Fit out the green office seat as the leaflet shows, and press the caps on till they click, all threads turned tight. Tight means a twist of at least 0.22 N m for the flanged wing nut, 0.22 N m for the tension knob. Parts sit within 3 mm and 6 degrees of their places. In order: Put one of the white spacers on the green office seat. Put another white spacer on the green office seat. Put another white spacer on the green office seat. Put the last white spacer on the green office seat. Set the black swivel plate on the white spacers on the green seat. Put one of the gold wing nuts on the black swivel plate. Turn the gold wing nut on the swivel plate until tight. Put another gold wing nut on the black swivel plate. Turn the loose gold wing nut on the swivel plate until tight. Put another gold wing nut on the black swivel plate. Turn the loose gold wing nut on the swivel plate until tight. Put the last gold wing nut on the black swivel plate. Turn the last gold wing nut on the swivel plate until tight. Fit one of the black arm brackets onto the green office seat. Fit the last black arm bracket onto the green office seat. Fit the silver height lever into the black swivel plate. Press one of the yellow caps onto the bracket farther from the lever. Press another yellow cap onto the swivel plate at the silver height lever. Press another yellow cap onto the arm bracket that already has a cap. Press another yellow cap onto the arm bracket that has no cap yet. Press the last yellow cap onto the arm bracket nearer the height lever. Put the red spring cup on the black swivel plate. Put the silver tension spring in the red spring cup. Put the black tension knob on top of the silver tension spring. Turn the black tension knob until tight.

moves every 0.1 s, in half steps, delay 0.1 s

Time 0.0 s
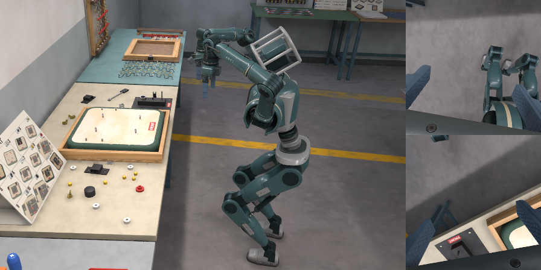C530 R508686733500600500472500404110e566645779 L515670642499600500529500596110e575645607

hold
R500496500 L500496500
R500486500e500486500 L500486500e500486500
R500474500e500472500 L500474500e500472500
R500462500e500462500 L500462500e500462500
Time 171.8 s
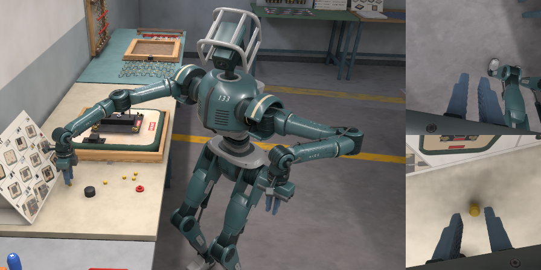C530 R371750578500600500499500600030e418681636 L567712497500600500422500563014e633662534

R499520502
R498536503500500500470
R499530502
hold
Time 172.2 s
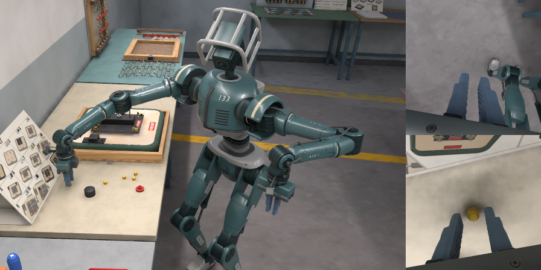C530 R371754579500600500499500600027e419683635 L567712497500600500422500563014e633662534

hold
hold
hold
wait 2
R501472506
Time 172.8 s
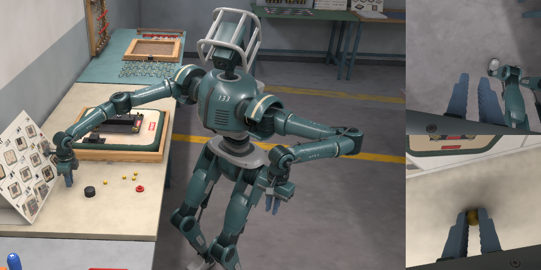C530 R371755579500600499499501600015e419683635 L567712497500600500422500563014e633662534

R501442516
R501420543
R503416571
R505432600500500497500
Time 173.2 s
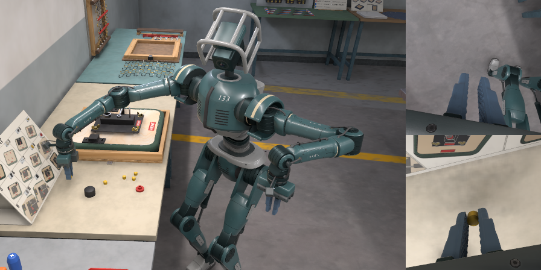C530 R371745583499600500499500600015e415678643 L567712497500600500422500563014e633662534

R508452616
R508468626
R509474629
R509476629
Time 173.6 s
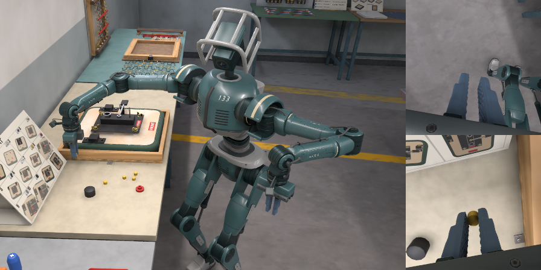C530 R372733606499600499499501600015e413672670 L567712497500600500422500563014e633662534

R508478626
R506480612
R504484594
R504494567
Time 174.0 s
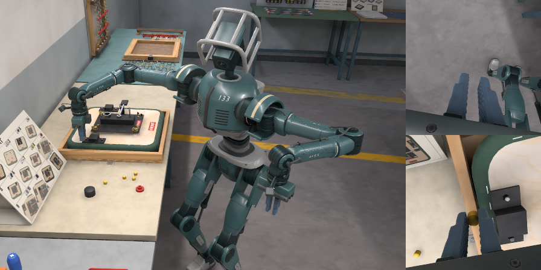C530 R374728635500600499499501600015e421669697 L567712497500600500422500563014e633662534

R504502542
R500504520
hold
hold
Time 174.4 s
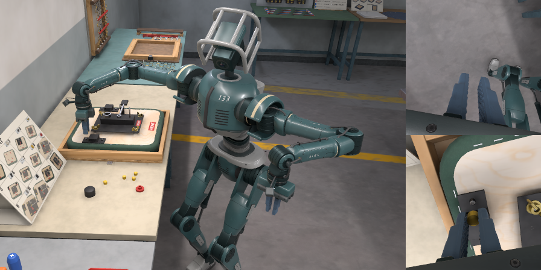C530 R374728643500600499499501600015e423669701 L567712497500600500422500563014e633662534

hold
R496518499
R491536499
R491534499
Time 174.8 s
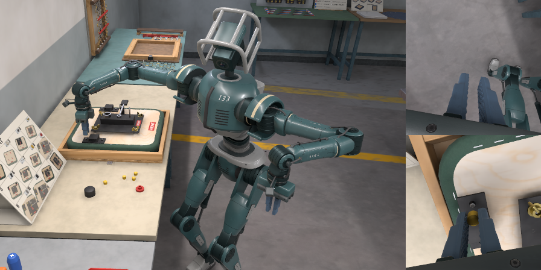C530 R374730643500600499499501600015e423670700 L567712497500600500422500563014e633662534

R496522499
R500516500
R500516500
R500514500
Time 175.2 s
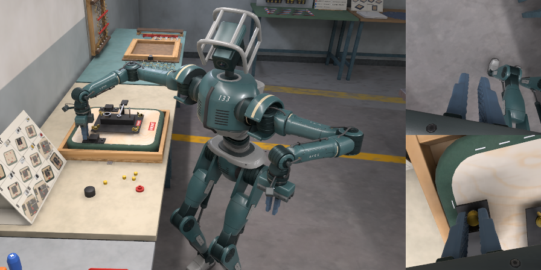C530 R373735643500600499499501600015e422671699 L567712497500600500422500563014e633662534

R500514500
R500512500
R500516500
hold
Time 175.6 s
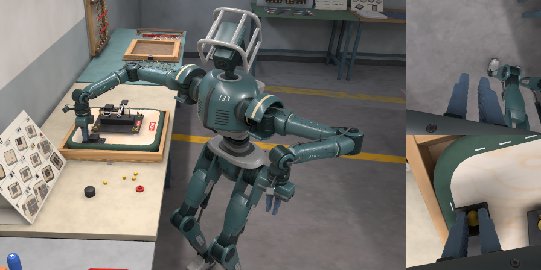C530 R373736643500600499499501600015e422671699 L568712497500600500422500563014e633662534

hold
R501506498
R501498498
hold
R501496498
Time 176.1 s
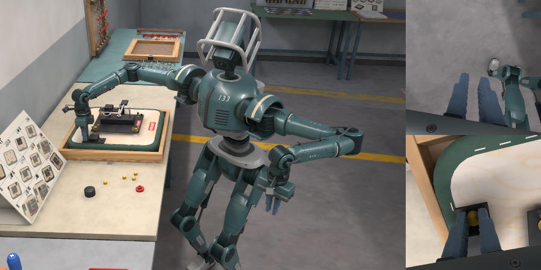C530 R373736643500600500499500600014e422671699 L567712497500600500422500563014e633662534

hold
hold
R500500500500500500500
hold
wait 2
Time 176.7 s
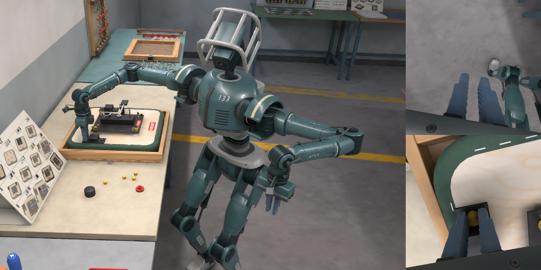C530 R373736643500600500499500600014e422671699 L567712497500600500422500563014e633662534

R500500500500500500510
hold
hold
hold
R500492500
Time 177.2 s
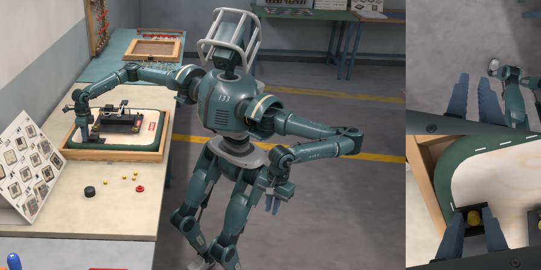C530 R373736643500600500499500600024e422671699 L567712497500600500422500563014e633662534

R500472500
R510454493500500500505
R533452474500494500500
R557462455500486500500
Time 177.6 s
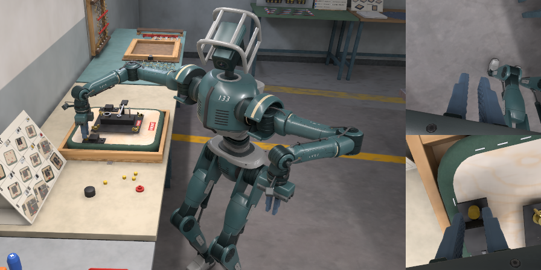C530 R373731642500600500499500600026e423670700 L567712497500600500422500563014e633662534

R579480438500478500500
R591492427501474498500
R596498424501470498500
R597500422498468499500
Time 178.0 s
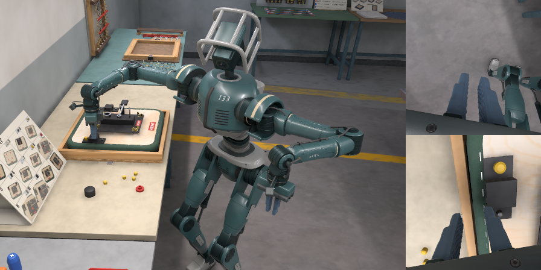C530 R389726630499600500484500599029e422670698 L567712497500600500422500563014e633662534

R596502424498466499500e480502456
R596502424501464498500e476500444
R596502424501464498500e475498435
R595508425500466500500e477506425
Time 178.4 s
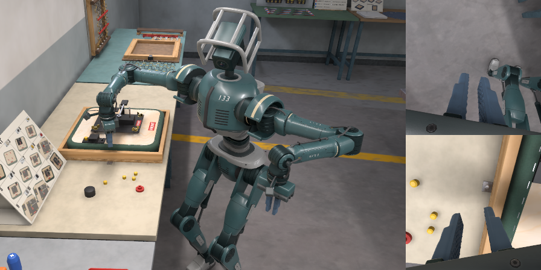C530 R410726614500600500460500592029e418670689 L567712497500600500422500563014e633662534

R591522427498468499500e481512420
R584544434498470499500e486520419
R563576449500474500500
R544594465500478500500
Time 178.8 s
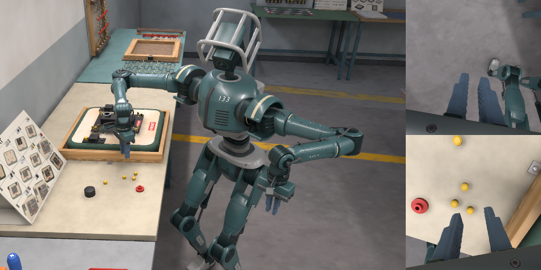C530 R431733597499600500437499578029e413675668 L567712497500600500422500563014e633663534

R527592480498484499500
R514570490498490499500
R505536496
hold
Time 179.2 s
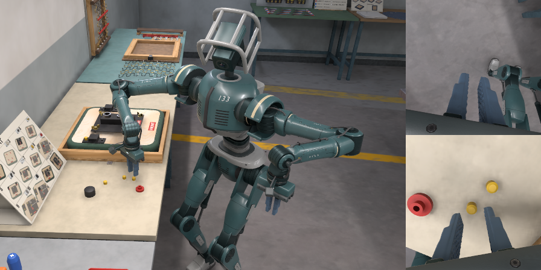C530 R436749593500600500429500571029e414681664 L567712497500600500422500563014e633663534

hold
hold
hold
R500520500
R500536500500500500470
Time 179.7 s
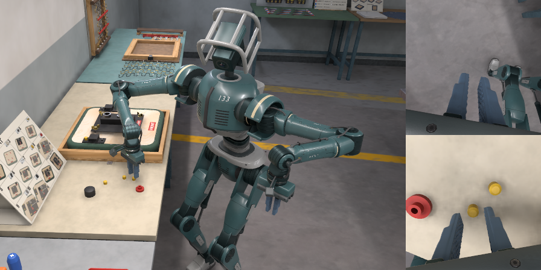C530 R436750593500600500429500571029e414682664 L567712497500600500422500563014e633663534

R500528500
R500510500
hold
hold
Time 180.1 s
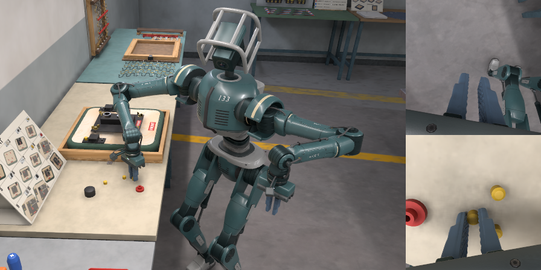C530 R437755593500600500429500571014e414684663 L567712497500600500422500563014e633663534

hold
R497470505
R493440517
R484424550
R474428585
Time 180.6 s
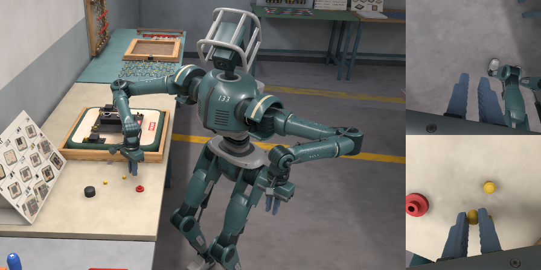C530 R435745598500600500429500571014e414679670 L567712497500600500422500563014e633663534

R465440610
R463454621
R461462624
R459466626
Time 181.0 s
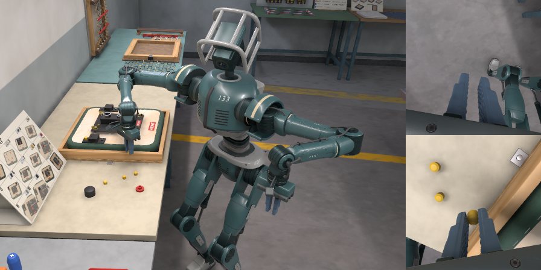C530 R427734623500600499429500571014e422672698 L567712497500600500422500563014e633663534

R459468626
R459468626
R461466627e596484596
R459466626
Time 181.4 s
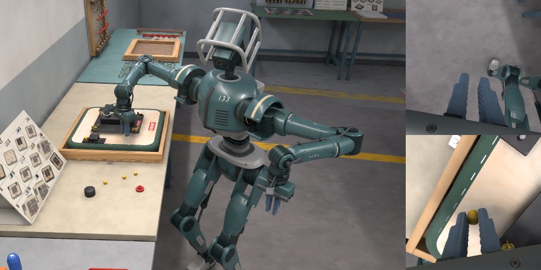C530 R418726650500600499429500571014e442667722 L567712497500600500422500563014e633663534

R459468626
R462470623
R465472610e567500533
R470478594e550506523
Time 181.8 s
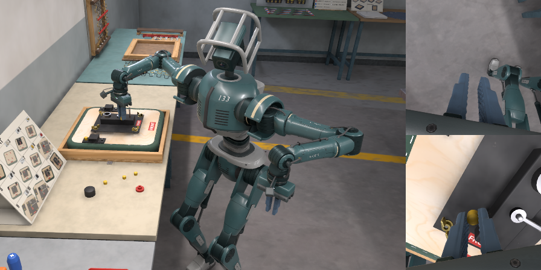C530 R411721673500600499429500571015e456665731 L567712497500600500422500563014e633663534

R478488568 Le500498500
R486498544e518494506
R493502520e508496503
Re502500501
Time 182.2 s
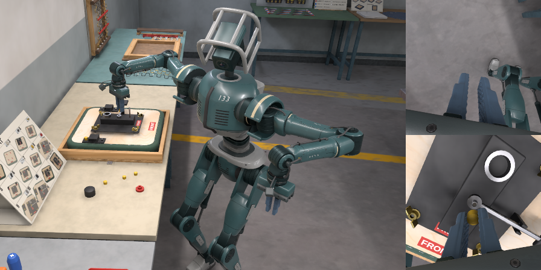C530 R406719686500600500429500571015e464666735 L567712497500600500422500563014e633663534

hold
hold
R495508494
R488514489
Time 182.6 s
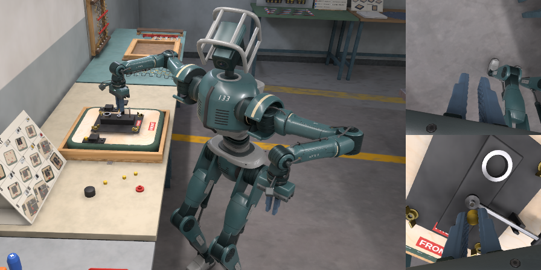C530 R406719686500600500429500571014e465666735 L567712497500600500422500563014e633662534

R490516490
R495516497
R500514500
R500514500
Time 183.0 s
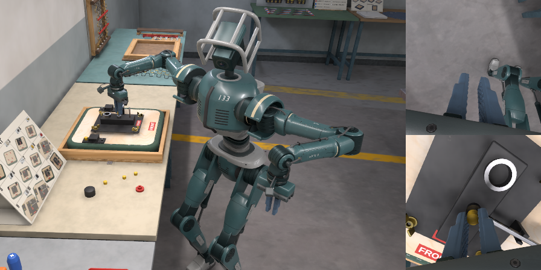C530 R405722685500600500429500571015e462666734 L567712497500600500422500563014e633662534

R500514500
R502514501
R502514501
R502516501
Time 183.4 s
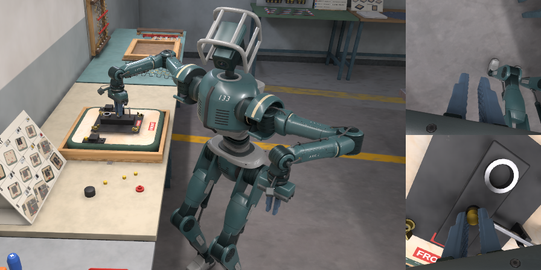C530 R404724685499600500429500571015e462665734 L568712497500600500422500563014e633662534

hold
hold
R502506501
R502500501
R503498500
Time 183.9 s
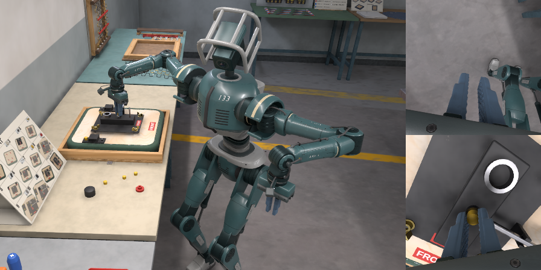C530 R404724685499600500429500571015e462665734 L567712497500600500422500563014e633662534

hold
hold
R502498501498498499510
hold
R500498500500500500500
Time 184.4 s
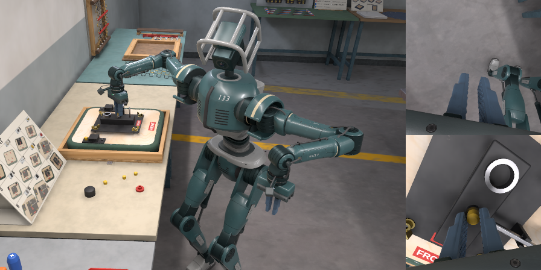C530 R405724685500600499429501570025e463665734 L567712497500600500422500563014e633662534

hold
R500496500
R500480500
R500462493500500500505
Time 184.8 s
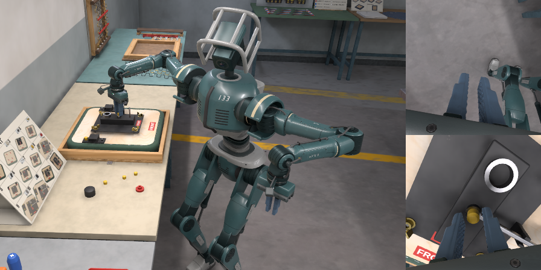C530 R405723685500600499429500570025e462665734 L567712497500600500422500563014e633662534

R500460458500504500500
R501468420501508498500
R501484388501510498500e417510458
R503494372500514500500
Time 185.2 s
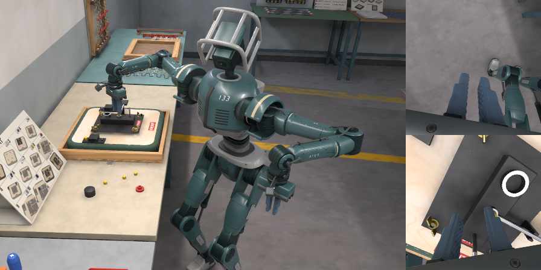C530 R405715673500600500432500573030e456665731 L567712497500600500422500563014e633662534

R503498365500516500500
R504500363498518499500
R501502364498520499500
R503502365500520500500
